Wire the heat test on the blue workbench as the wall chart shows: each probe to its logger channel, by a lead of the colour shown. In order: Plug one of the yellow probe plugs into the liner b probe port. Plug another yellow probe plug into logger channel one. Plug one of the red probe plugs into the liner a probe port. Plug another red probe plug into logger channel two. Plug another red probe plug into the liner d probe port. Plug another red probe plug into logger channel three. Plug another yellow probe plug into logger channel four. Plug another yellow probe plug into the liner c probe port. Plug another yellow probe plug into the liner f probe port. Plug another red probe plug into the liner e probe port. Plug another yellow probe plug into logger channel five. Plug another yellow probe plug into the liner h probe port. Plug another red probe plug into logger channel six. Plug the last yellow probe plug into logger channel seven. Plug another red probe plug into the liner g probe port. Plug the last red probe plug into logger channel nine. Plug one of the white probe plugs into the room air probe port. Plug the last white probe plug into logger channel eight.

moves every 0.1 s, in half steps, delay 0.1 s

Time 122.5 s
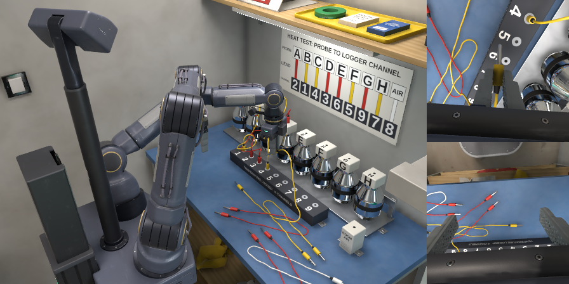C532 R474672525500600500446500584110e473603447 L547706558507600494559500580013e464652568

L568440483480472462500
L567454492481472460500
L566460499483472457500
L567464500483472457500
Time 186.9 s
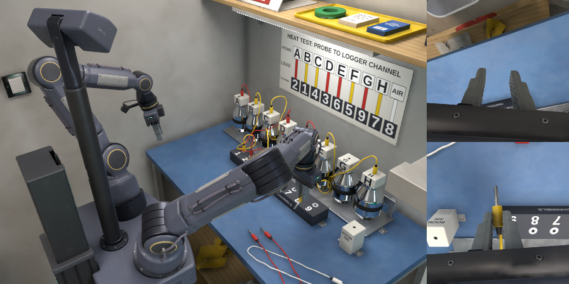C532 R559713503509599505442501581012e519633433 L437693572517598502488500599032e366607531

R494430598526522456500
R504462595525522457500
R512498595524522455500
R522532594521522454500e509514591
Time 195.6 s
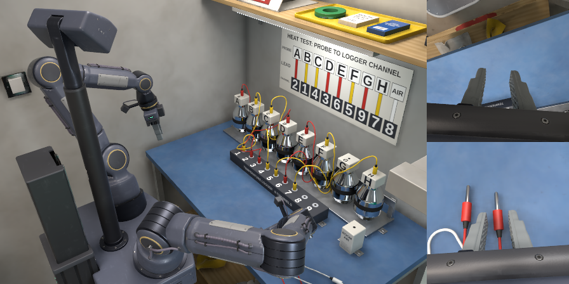C532 R532753498466574557586500552027e526669402 L438693572517598502488500599032e366608531

R498502501
hold
R498498499500500500473
hold
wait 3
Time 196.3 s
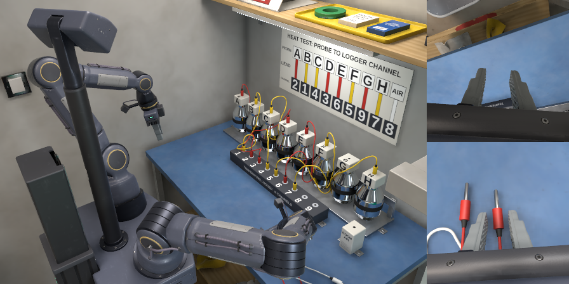C532 R532754498466574557586500552027e527670403 L438693572517598502488500599032e366608531

hold
hold
hold
hold
hold
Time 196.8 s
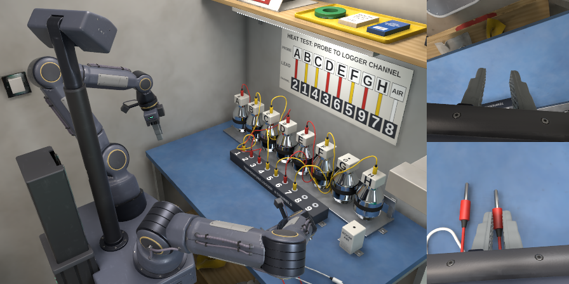C532 R532754498466574557586500551012e527670403 L438693572517598502488500599032e366608531

R500486500498496499500
R500470500493492496500
R500448500487484491500e499446525
R501430502481478487500e496432535
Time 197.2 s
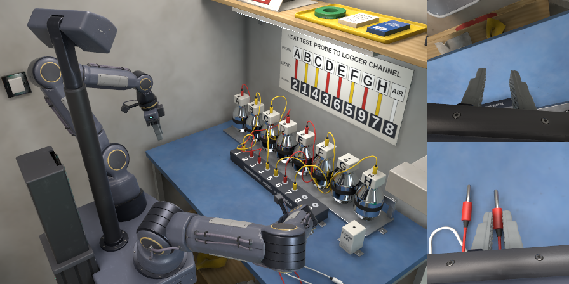C532 R532750498465577553584500555012e527667404 L438693572517598502488500599032e366608531

R515420508478472482500
R530416516477468480500
R544416522476464476500
R554418525475462472500e503456579
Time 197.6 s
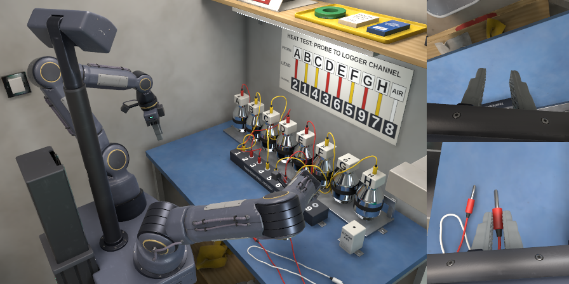C532 R537733501467589532570500572012e526652414 L438693572517598502488500599032e366608531

R559418528476462470500e503466579
R559418530480462468500e498470576
R561418529481460466500e494472571
R561420528483460463500e491474566
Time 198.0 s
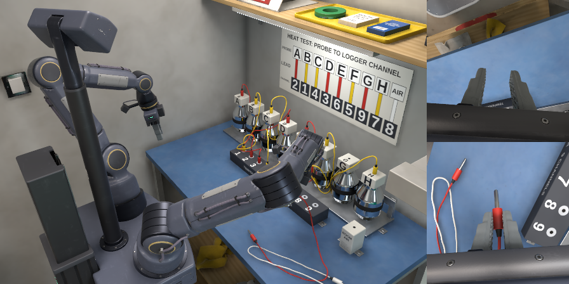C532 R550715507482598510546500589012e526643431 L437693572517598502488500599032e366608531

R561422528486462462500e488476558
R561426529489462464500e488480550
R564434531493462462500e489484541
R564446533494462460500e491488532
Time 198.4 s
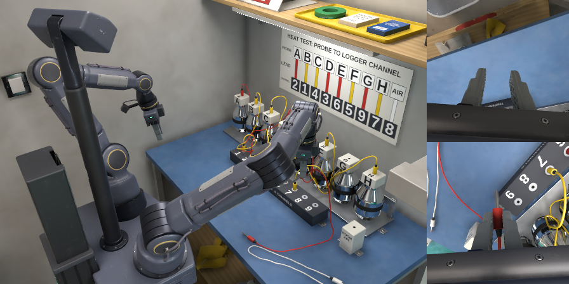C532 R564699513508600498519500598012e524638443 L437693572517598502488500599032e366608531

R564460533498462459500e494494521
R565468535500460460500
R567472534503460461500
R565472535505462463500
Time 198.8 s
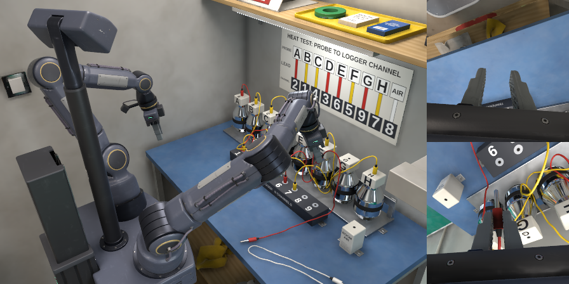C532 R577691521535594503491500600012e522637448 L437693572517598502488500599032e366608531

R565472536509462462500
R565474535512462463500
R565480535514464464500e514518479
R563490535514468471500
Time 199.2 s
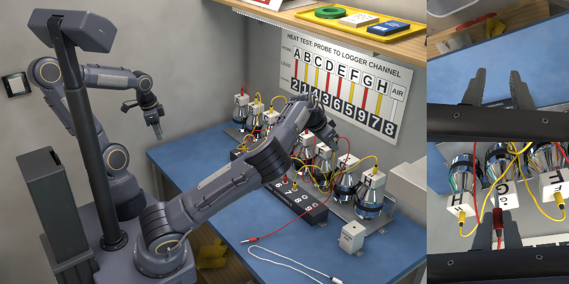C532 R592685528556580521464501593012e523637447 L437693572517598502488500599032e365608531

R561506536512474478500
R556518533510484484500
R546526528508490491500
R531528520505494494500
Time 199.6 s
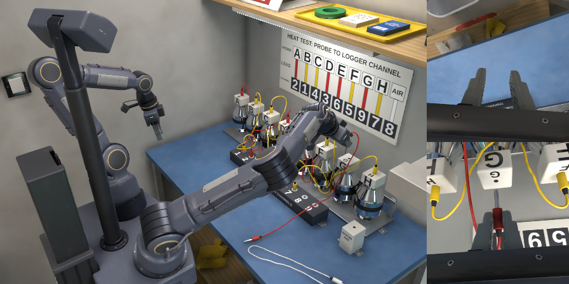C532 R605687536562570536449500586012e527644447 L437693572517598502488500599032e366608531

R516524510
R503514503
R499506498
hold
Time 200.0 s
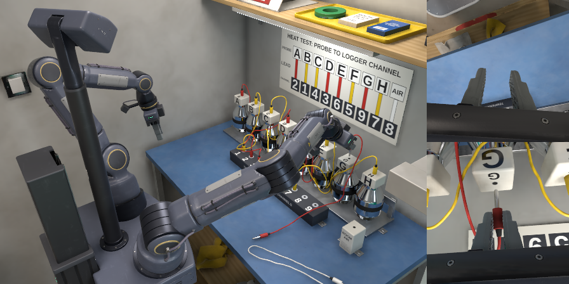C532 R608691538562568538448500585012e529648449 L437693572517598502488500599032e365608531

hold
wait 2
R498500499
R498504499
R498508499
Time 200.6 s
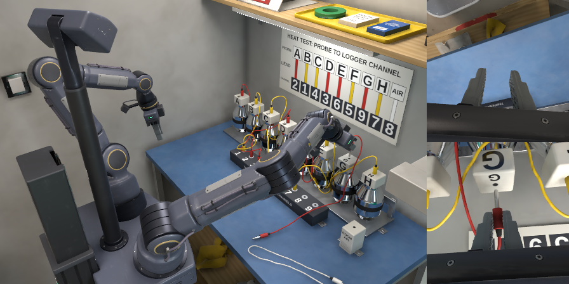C532 R608692538562568538448500585012e529648449 L437693572517598502488500599032e365608531

R498510499
R498510499
R498508499
R498508499
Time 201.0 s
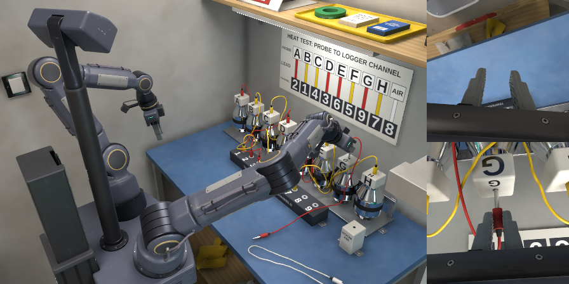C532 R608694538562568538448500585012e529649449 L437693572517598502488500599032e365608531

R498512499e506512498
R498516499
R498512499
R498508499
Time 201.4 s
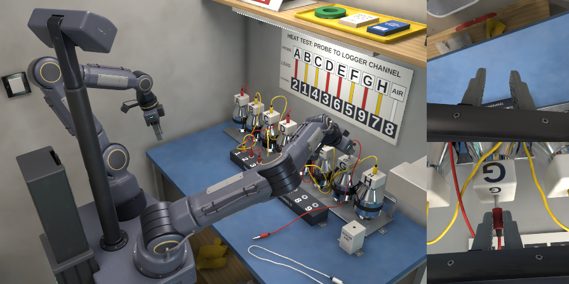C532 R608696538563568538448500585013e530650449 L438693572517598502488500599032e366608531

R498512499
R498516499
R498516499
R498514499
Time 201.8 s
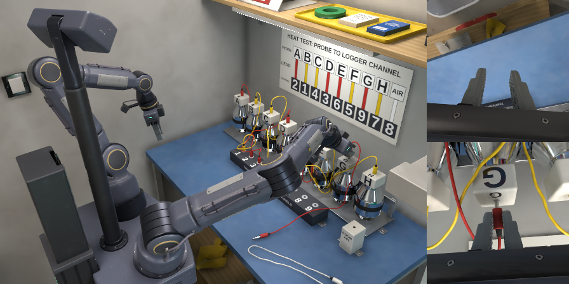C532 R608698538563568538448500585013e530651449 L437693572517598502488500599032e366608531

R498518499
R498520499
R498524499
R498530499
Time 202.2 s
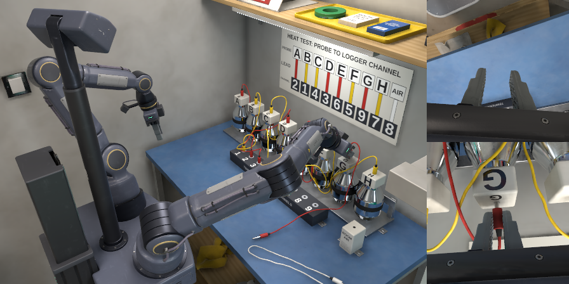C532 R608699538564567539448500585013e530651448 L437693572517598502488500599032e366607531

R498534499
R496530499
R496522499
R496526499
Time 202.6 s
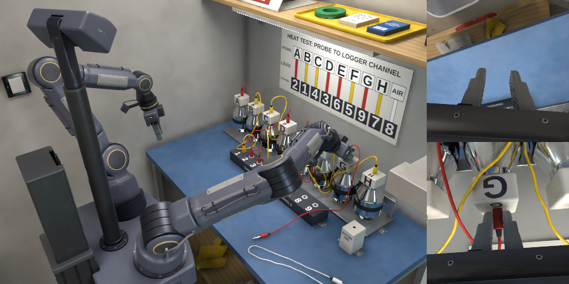C532 R608701538564567539448500585013e531651448 L437693572517598502488500599032e366608531

hold
hold
R498514499499500502512
R498500499
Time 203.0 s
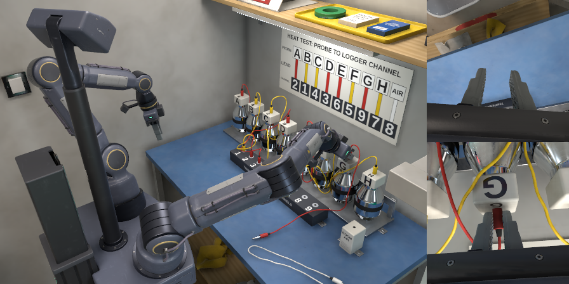C532 R608701538564566539448500585013e531651448 L437693572518598502488500599032e366608531

R490490495501500502500
R480478489500500500500
R466456477
R451446471499500502500e480458460
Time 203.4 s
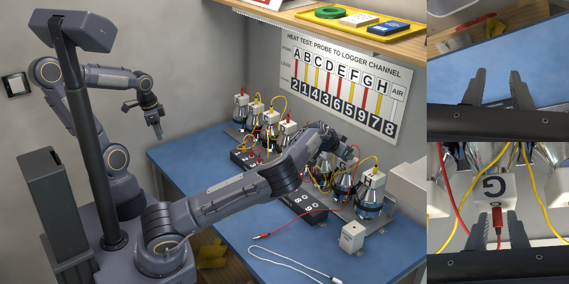C532 R606700537564566539448500585025e530649447 L438693572517598502488500599032e366608531

R441458466495500510500
R435482464489502518500
R423514459482506529503
R414540457477506541500
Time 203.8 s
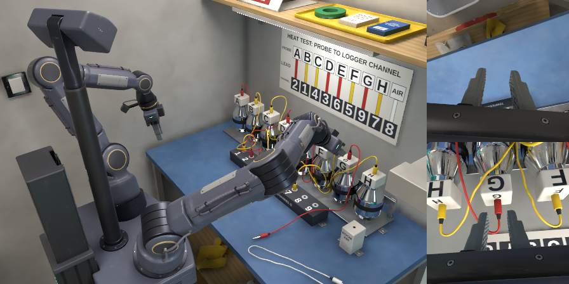C532 R594692530560571536448500586025e525640439 L437693572517598502488500599032e366608531

R412554458475506547500e504506501
R407558457473508550504e510514505
R409560457473508550500e511518509
R407560457473508550500e512522511
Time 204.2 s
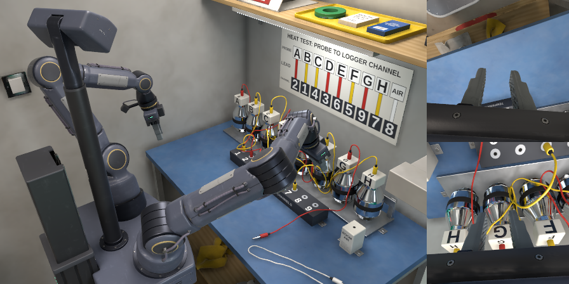C532 R576702521536592519453500588029e524639438 L438693572517598502488500599032e366607531

R407562455474508552500e516528512
R407558457476508551500e519532509
R407560455476508553500
R409560457478508553503
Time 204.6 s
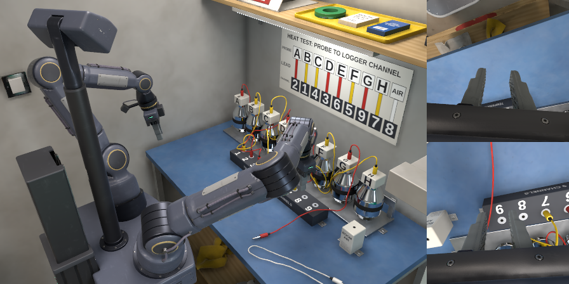C532 R557715512501600500458500591029e527644440 L437693572517598502488500599032e366608531

R409560457478508553500
R412560458480508552500
R421562461482506550500e525566501
R433564466482506545500e525574501
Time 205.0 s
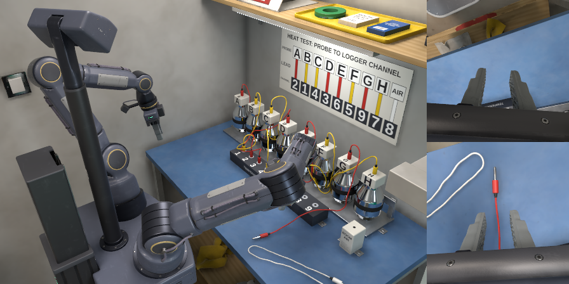C532 R539727503464592486464500593031e531653441 L437693572517598502488500599032e366607531

R459560481488506535500
R481558491491504526500
R493546496495502516500
R496532499497502509500
